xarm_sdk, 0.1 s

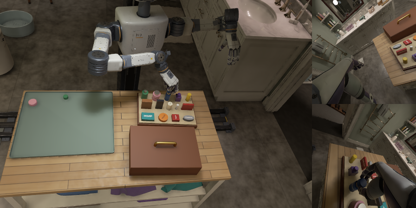R 430 69 120, 3 1 -100, 76 64 3, 22, tips 15 29 124, 24 66 125, 6 66 125, -10 43 56, -22 42 51. L 400 391 299, 0 0 -100, -100 0 0, 96, tips 15 12 123, 21 -106 124, 4 -106 125, -13 -107 122, -28 -104 102. Base. Camera 1244 -475 1153, -55 32 -77, 33 93 15
right.set_servo_cartesian([429.9, 68.6, 119.6, 178.5, 0.5, 130.1])
right.set_gripper_position(192)
right.move_thumb(14.6, 29.1, 123.8)
right.move_index(23.9, 65.8, 125.0)
right.move_middle(6.0, 65.7, 124.9)
right.move_ring(-9.7, 42.7, 55.5)
right.move_little(-22.0, 42.2, 50.6)
left.set_servo_cartesian([400.0, 391.1, 299.0, 179.9, 0.0, -90.0])
left.set_gripper_position(850)
left.move_thumb(15.1, 12.0, 123.1)
left.move_index(21.1, -105.7, 124.2)
left.move_middle(4.0, -106.2, 125.3)
left.move_ring(-12.5, -106.9, 121.5)
left.move_little(-28.1, -104.4, 102.2)
base.move(0.0, 0.0, 0.0)

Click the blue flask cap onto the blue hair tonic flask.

right.set_servo_cartesian([429.9, 68.6, 110.6, 178.5, 0.5, 130.0])
right.set_gripper_position(63)
right.move_thumb(16.4, 46.6, 118.7)
right.move_index(22.9, 56.7, 122.8)
right.move_middle(5.9, 56.6, 121.7)
right.move_ring(-9.8, 42.9, 55.4)
right.move_little(-21.5, 41.7, 50.9)
left.set_servo_cartesian([400.2, 391.1, 298.8, 179.9, 0.0, -90.0])
